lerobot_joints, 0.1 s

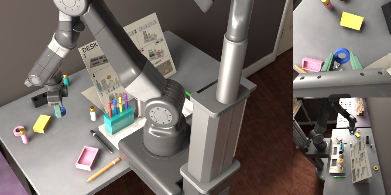R joints -37 42 101 1 37 -22, 440 207 919, -1 1 -100, 85 -53 -1, 42. Torso joints 528. Base. Camera -598 584 1926, 59 -45 -67, -62 -78 -2
{"j1.pos": -36.8, "j2.pos": 41.9, "j3.pos": 100.9, "j4.pos": 1.1, "j5.pos": 37.1, "j6.pos": -22.1, "grip.pos": 38, "t1.pos": 527.7, "forward.pos": 0.0, "left.pos": 0.0, "turn_left.pos": 0.0}

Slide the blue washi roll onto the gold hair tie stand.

{"j1.pos": -29.9, "j2.pos": 38.8, "j3.pos": 105.1, "j4.pos": 0.3, "j5.pos": 36.0, "j6.pos": -28.8, "grip.pos": 29, "t1.pos": 527.7, "forward.pos": -0.3, "left.pos": 0.1, "turn_left.pos": 0.0}
